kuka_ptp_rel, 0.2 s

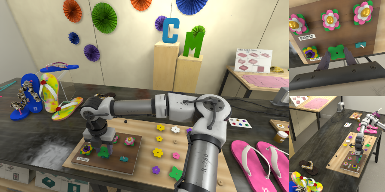R joints 14 105 -88 120 -75 84 94, 521 307 68, 0 0 -100, 20 -98 0, 44. Torso joints 641. Base. Camera 254 30 555, 80 29 -53, 34 -94 0

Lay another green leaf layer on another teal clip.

PTP_REL {A1 -0.09, A2 -0.13, A3 -0.26, A4 0.04, A5 -0.24, A6 -0.16, A7 0.09}
GRIP(36.0)
